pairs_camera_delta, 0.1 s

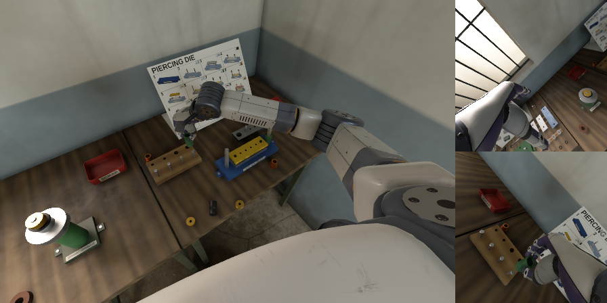R -139 -56 692, -1 59 81, -81 -47 34, 18, tips 15 31 124, 24 65 126, 6 63 126, -10 41 58, -22 41 52. L -595 82 105, 0 60 80, 41 73 -55, 96, tips 15 12 123, 21 -106 124, 4 -106 125, -13 -107 122, -28 -104 102. Base. Head -24 53. Camera 1513, 0 -60 -80

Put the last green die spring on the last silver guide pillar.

R: position x=+54 y=+2 z=-33 rotation rx=-0.5 ry=+0.1 rz=-0.2 grip=-15 thumb thumb_x=+1 thumb_y=+12 thumb_z=-3 index index_x=-1 index_y=-6 index_z=-1 middle middle_x=+0 middle_y=-6 middle_z=-3 ring ring_x=+0 ring_y=+0 ring_z=+0 little little_x=+0 little_y=+0 little_z=-1 | L: position x=+0 y=+0 z=+0 rotation rx=-0.1 ry=+0.0 rz=+0.0 | base forward=+0 left=+0 turn_left=+0.0
